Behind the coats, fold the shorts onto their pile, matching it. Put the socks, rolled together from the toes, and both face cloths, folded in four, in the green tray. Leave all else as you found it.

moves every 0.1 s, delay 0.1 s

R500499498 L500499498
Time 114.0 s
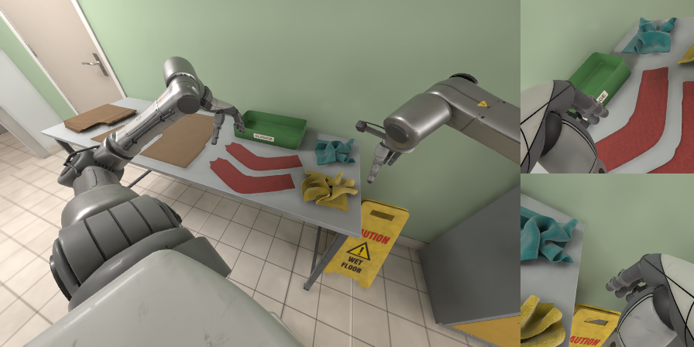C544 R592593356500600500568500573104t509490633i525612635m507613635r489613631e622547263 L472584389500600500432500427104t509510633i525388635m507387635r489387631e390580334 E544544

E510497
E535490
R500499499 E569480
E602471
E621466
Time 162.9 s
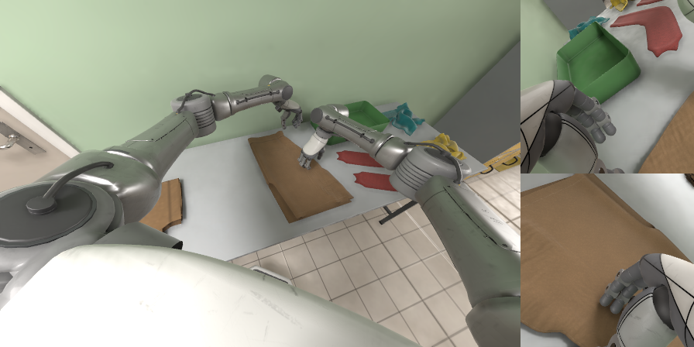C555 R562657379526595516419531450050t513518634i525584635m507584635r489584631e592579307 L537642424500600499405500468040t514477634i525421635m507421635r488421631e455576353 E520554

R503484500499500502500t499494500i500506500m500506500r500506500 L497496492500496500500t499507500i500493500m500492500r500493500
R506477501498500504500t499494500i500506500m500506500r500506500 L494494487501494500500t498510500i500490500m500490500r500490500
R507476500497501505500 L491494482501491500500t499508500i500492500m500492500r500492500
R511481499497504507500 L487494475500486500500
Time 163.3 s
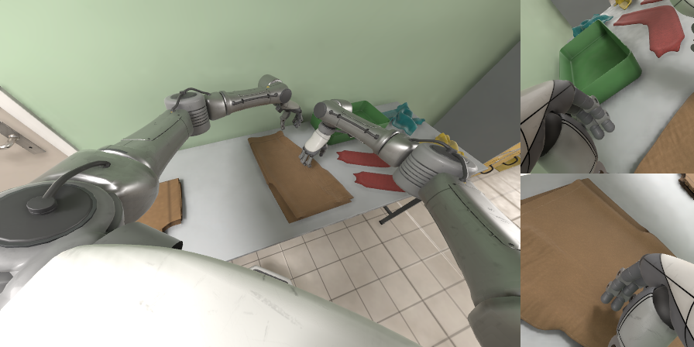C555 R563651380523596514418527450062t512512634i525590635m507590635r489590631e594576307 L535640421500600500407500462057t513486634i525412635m507412635r488412631e445575353 E520554

R513487498497507508500 L486493470500483500500
R515492496497510508500 L487494468500483500500
R515493495497514508500 L488496469500483500500
R514495494498516507500e516501492 L489498472500484500500
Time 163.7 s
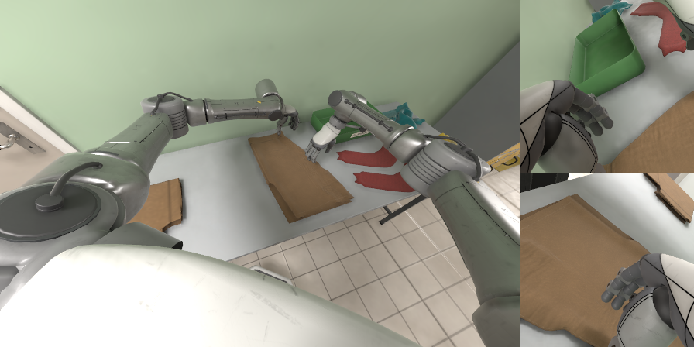C555 R568646380515599509412517456063t512511634i525591635m507590635r489591631e597575306 L530638411500600501417500444063t512488634i525409635m507409635r488409631e433577352 E520554

R512496494499517506500e519501490 L490500475499486500500
R510496494499517505500 L490500477499487500500
R509497494499518504500 L491500479500488500500
R508498495499518504500 L491501480500490500500
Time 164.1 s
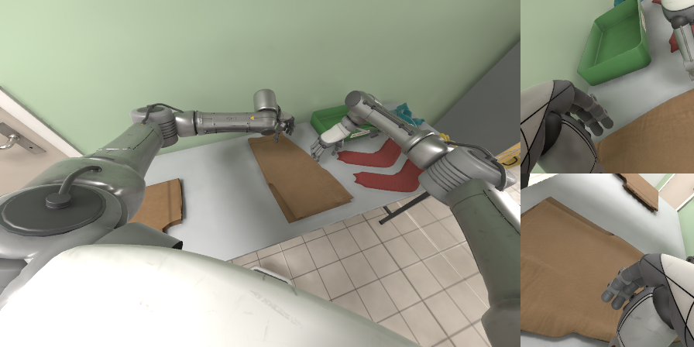C555 R573645378507600503402507481063t512511634i525591635m507590635r489591631e608577299 L525638399500600500432500426063t512488634i525409635m507409635r488409631e424584347 E520554

R507498495500518504500 L491501481500490500500
R506498495500518503500 L492501483500490500500
R505498496500518503500 L492501483500490501500
R504498496500518502500 L493501483499491501500e498506497
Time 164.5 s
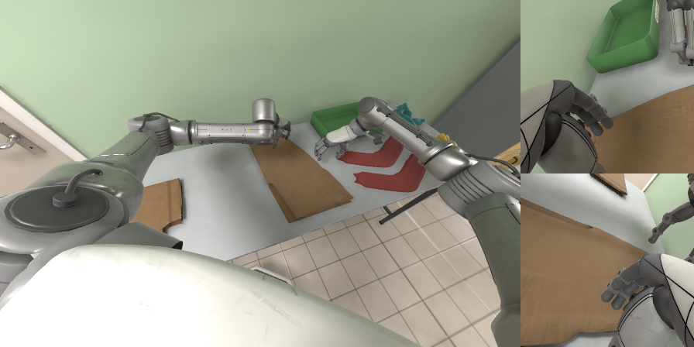C555 R575644377503600501400503508063t512511634i525591635m507590635r489591631e617579292 L522639393501600501444501417063t512488634i525409635m507409635r488409631e421588344 E520554

R502499496500518502500 L493502483500491500500e498506497
R502499497500518502500 L493502484500491500500
R501499497500518502500e512501488 L493502484500491500500
R499500497500518501500 L494502484499490501500
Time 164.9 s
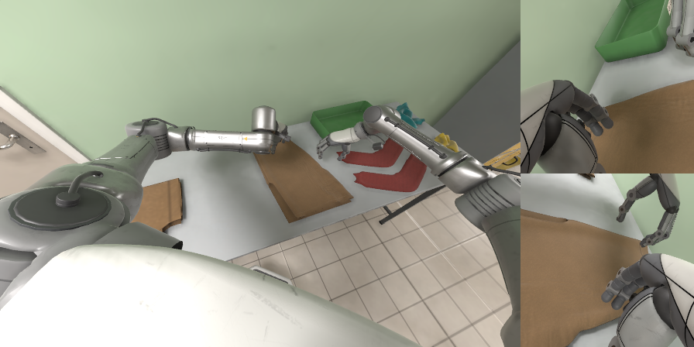C555 R576644376500600500406500533063t512511634i525591635m507590635r489591631e624581286 L519639386500600501456501410063t512488634i525409635m507409635r488409631e419591343 E520554

R498500498501518500500 L494502484500490501500
R495500498501518500500 L495503484500490500500
R493500497500518501500 L495503484500490500500
R491501497500518501500 L495503483500489500500
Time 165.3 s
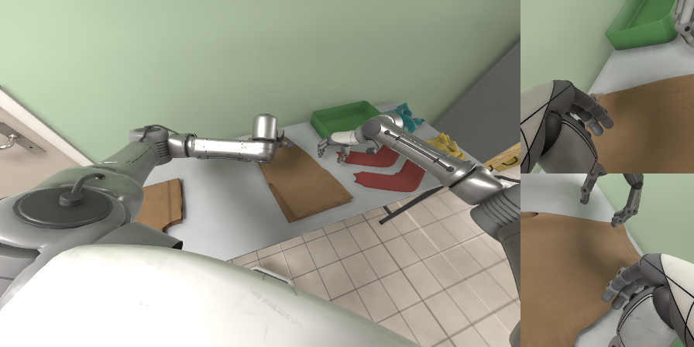C555 R575644375500600500418500557063t512511634i525591635m507590635r489591631e627582281 L516641380500600501469501405063t512488634i525409635m507409635r488409631e420596340 E520554

R490502498500518500500 L495504483500488501500
R488504498500518500500 L496504482500486501500
R486504498501518500500 L497504480499485500500
R486505498501518500500 L497506479500484500500e514515494
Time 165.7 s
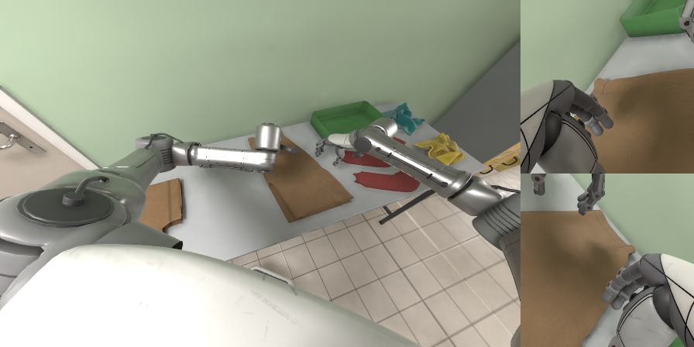C555 R571645375499600500432500574063t512511634i525591635m507590635r489591631e628585279 L515642374500600501485501401063t512488634i525409635m507409635r488409631e422600339 E520554

R486506499500517499500 L499508477500483501500
R487508499500514499500 L503513474500482501500
R489510499501512500500 L506520472500483500500
R493516498501508500500 L506525479500487500500
